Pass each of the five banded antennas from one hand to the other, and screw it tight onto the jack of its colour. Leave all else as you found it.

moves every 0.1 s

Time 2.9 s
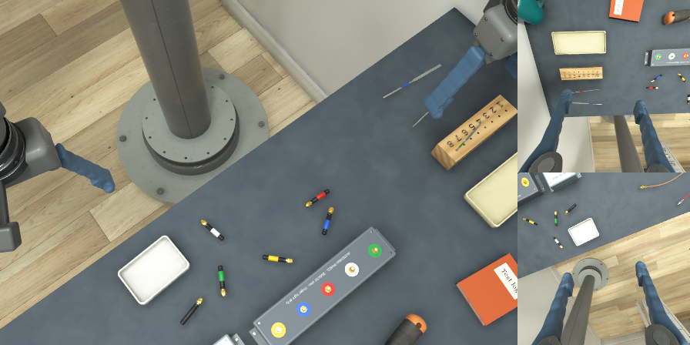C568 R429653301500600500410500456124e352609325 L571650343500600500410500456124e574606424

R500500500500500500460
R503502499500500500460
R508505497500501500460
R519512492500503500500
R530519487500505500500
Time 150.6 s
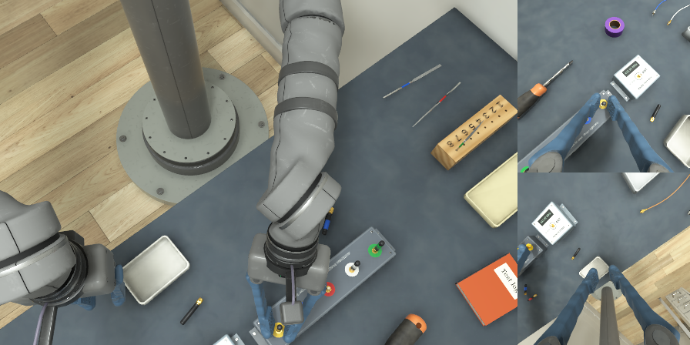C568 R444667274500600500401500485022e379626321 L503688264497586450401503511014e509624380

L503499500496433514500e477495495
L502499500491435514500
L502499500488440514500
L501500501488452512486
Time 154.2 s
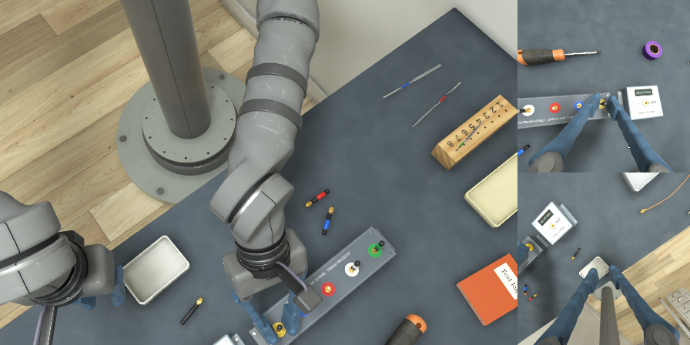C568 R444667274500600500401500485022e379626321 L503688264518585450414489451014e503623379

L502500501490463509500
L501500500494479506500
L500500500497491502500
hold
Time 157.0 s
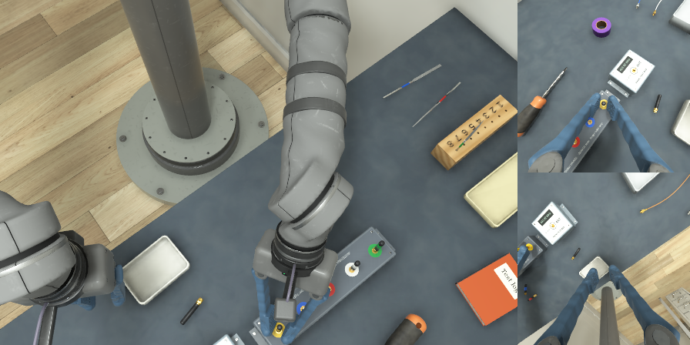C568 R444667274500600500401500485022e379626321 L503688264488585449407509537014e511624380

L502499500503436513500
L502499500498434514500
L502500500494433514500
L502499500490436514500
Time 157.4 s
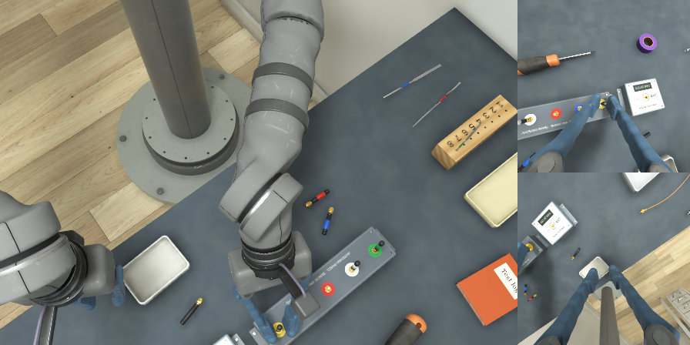C568 R444667274500600500401500485022e379626321 L503688264514586450408492461014e505624379

L502499501488443514486
L502499501489459510500e486499499
L501500501493476506500
hold
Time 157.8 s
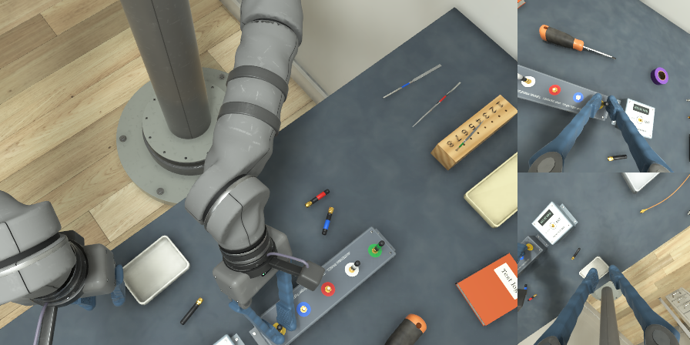C568 R444667274500600500401500485022e379626321 L504688264527582450434479428008e499623378

hold
hold
hold
L499500500503511497500
L499500499507525494500
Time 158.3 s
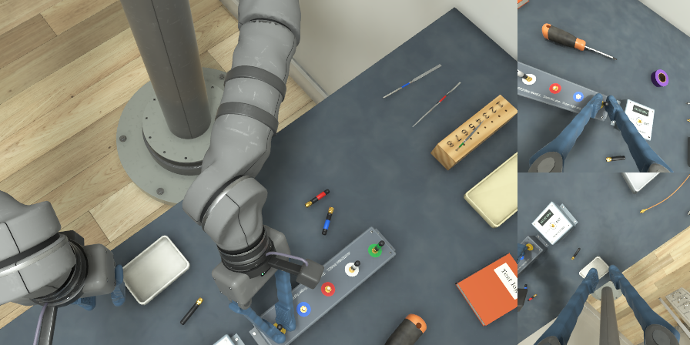C568 R444667274500600500401500485022e379626321 L504688264527582451434479428007e498623378

L498500499510542490500
L498500499511553488500
L498500499509560487500
L497500500506564487500
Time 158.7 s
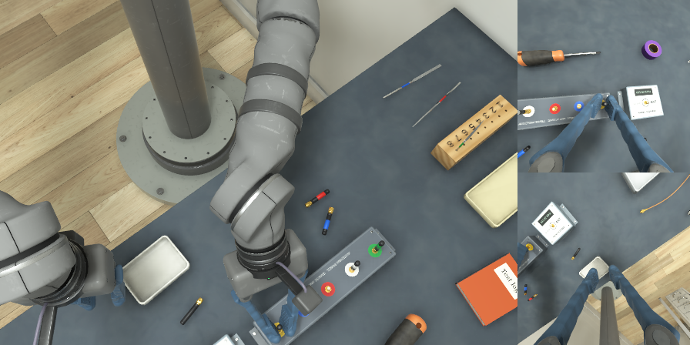C568 R444667274500600500401500485022e379626321 L504688264515585450409492459006e505623379

L497500500501565486500
L498500500496566486500
L498499500492562485500
L498499501489557485500
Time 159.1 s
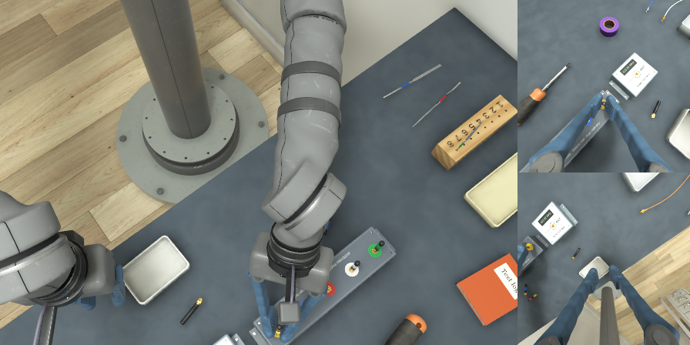C568 R444667274500600500401500485022e379626321 L503688264488585449406508534006e511624380

L499499501489545487510
L500499500492529491508
hold
hold
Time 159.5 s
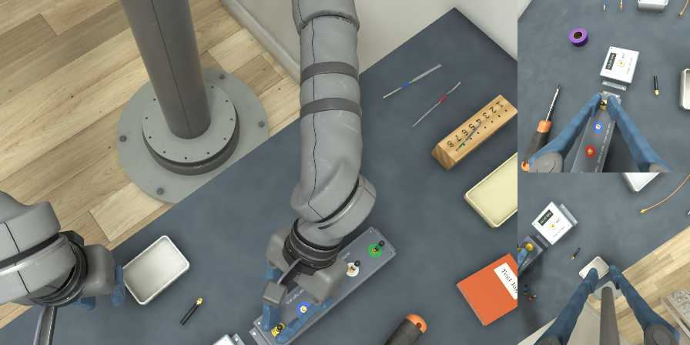C568 R444667274500600500401500485022e379626321 L502688264477582448428521566016e513625381

hold
L500500500
L500500500502492502500
L501501500506479506500
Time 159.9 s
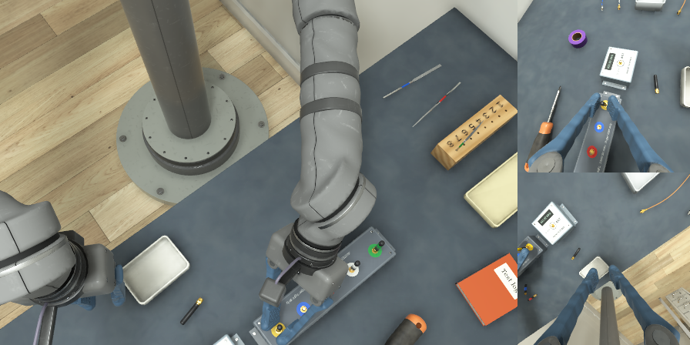C568 R444667274500600500401500485022e379626321 L502688264477582448428522566014e513625381

L502501500509463510500e496496498
L501500499510450513500
L502500499509442514500
L502500500505437514500
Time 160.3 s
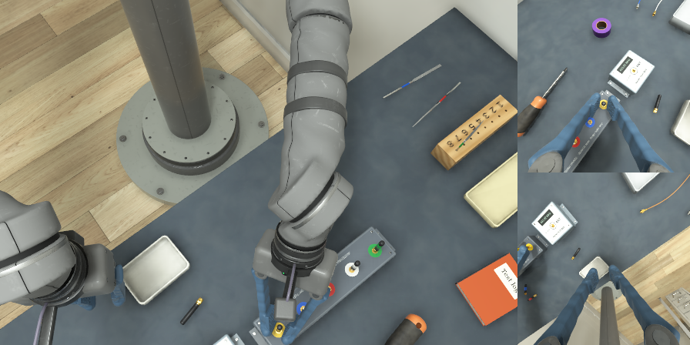C568 R444667274500600500401500485022e379626321 L503688264491586449405507529014e511624380

L502500500501435514500
L502499500496433514500
L502499500492434514500
L501499500489439514500
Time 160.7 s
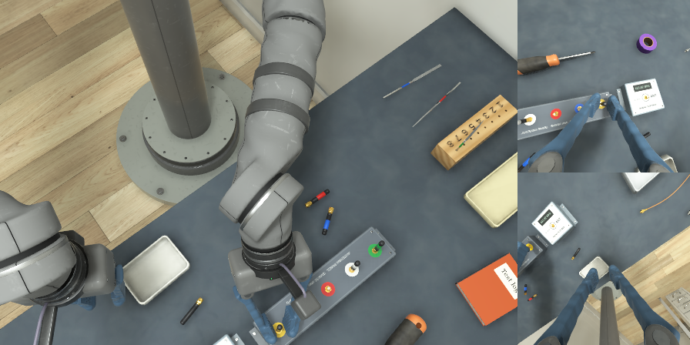C568 R444667274500600500401500485022e379626321 L503688264514586450408492461014e504623379

L501499501488450512486
L501499501491468508500
hold
hold
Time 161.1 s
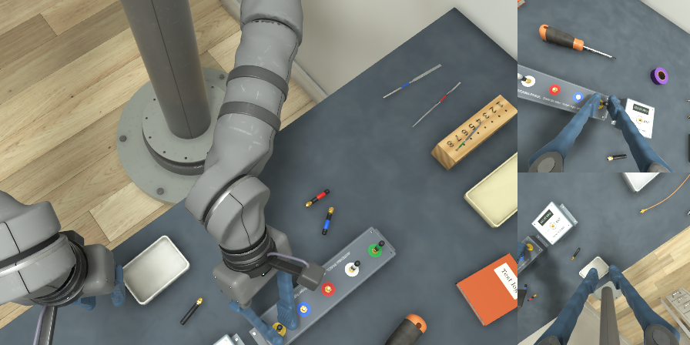C568 R444667274500600500401500485022e379626321 L504688264527583450434478428014e499623378

hold
hold
L499500500501505499500
L499500499505518495500
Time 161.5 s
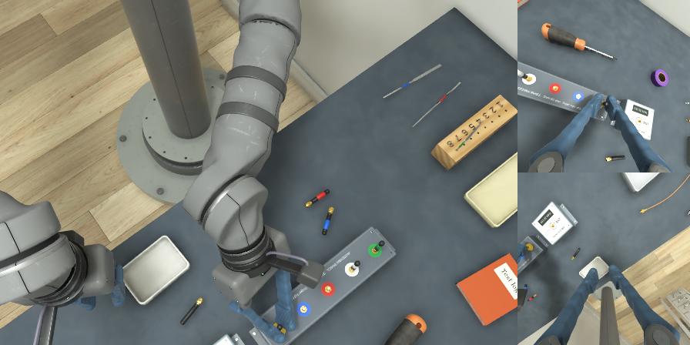C568 R444667274500600500401500485022e379626321 L504688264527582450435478428007e499623378

L499501499509533492500
L498501499511547489500
L498501499510557487500
L498500499507562487500
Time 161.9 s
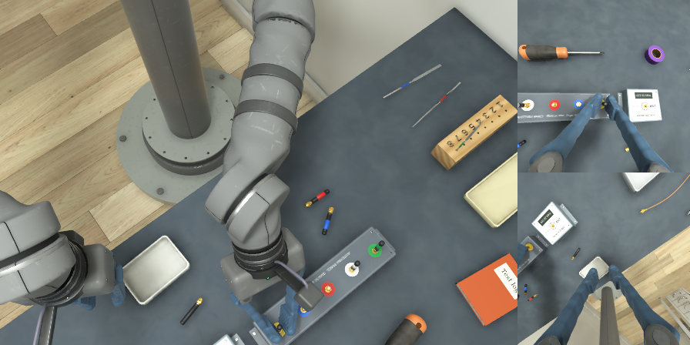C568 R444667274500600500401500485022e379626321 L503688264515586450409492459006e503623379

L497500500503565487500
L498500500498565486500e525501505
L498500500494564485500
L498499500490560484500
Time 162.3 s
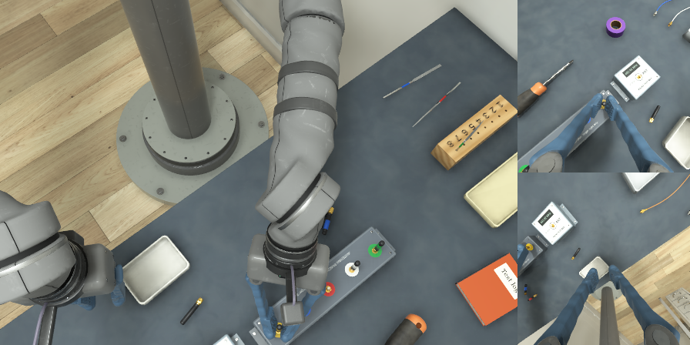C568 R444667274500600500401500485022e379626321 L503688264491586449404506526006e511624380

L499499501489553485510
L499499500491537489508
hold
hold
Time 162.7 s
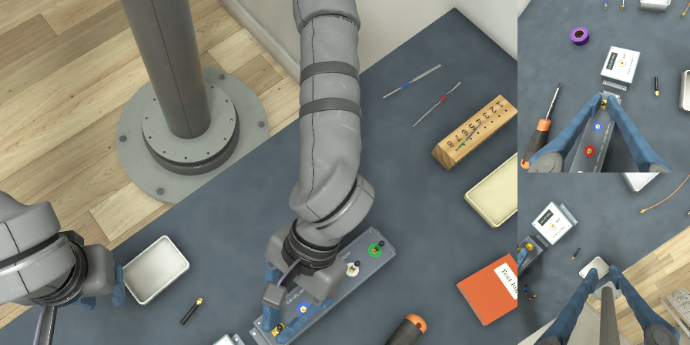C568 R444667274500600500401500485022e379626321 L502688264478583448425520564009e513624381

L500500500499500499500
L501500500503487503500
L501501500507472508500
L501500499510456512500
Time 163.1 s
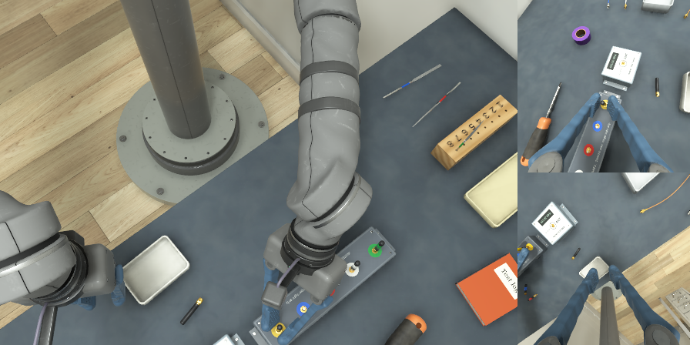C568 R444667274500600500401500485022e379626321 L503688264481583448421518559014e514625381

L501500499510445514500
L502500499507439514500
L503500500504436513500
L503499500498434514500
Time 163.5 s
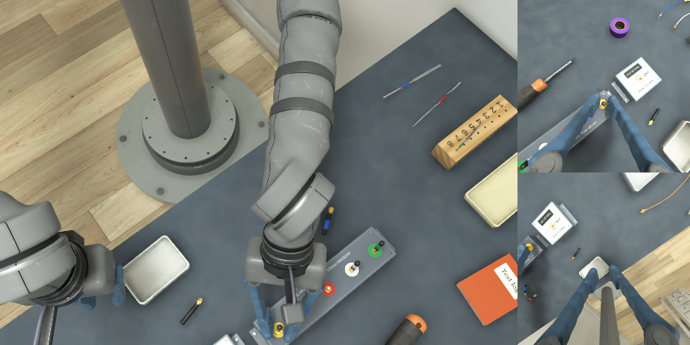C568 R444667274500600500401500485022e379626321 L503688264499586450400501504014e508624380

L503499501494433514500
L502499501489436514500
L501499500487443513486e478498497
L501500500489459510500
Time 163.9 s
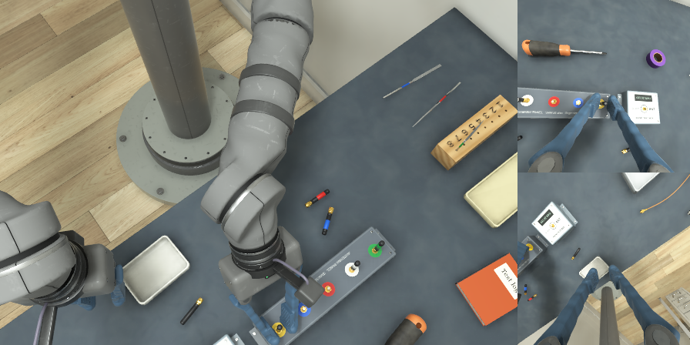C568 R444667274500600500401500485022e379626321 L504688264521584450420485441014e502624379

L501499500493476506500
hold
hold
hold
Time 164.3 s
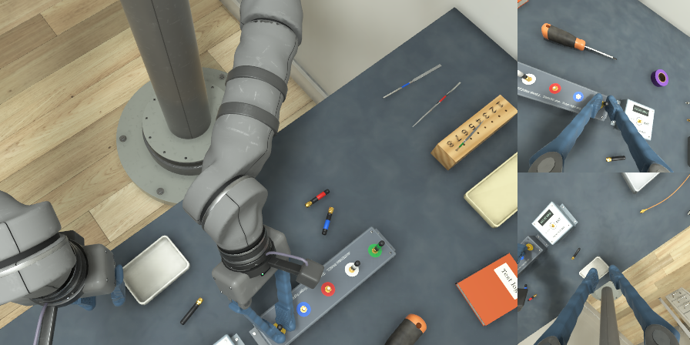C568 R444667274500600500401500485022e379626321 L504688264528582450435478427007e499623378

L499499500500501500500
L499499499503511497500
L499500499507525494500
L498500499510541490500
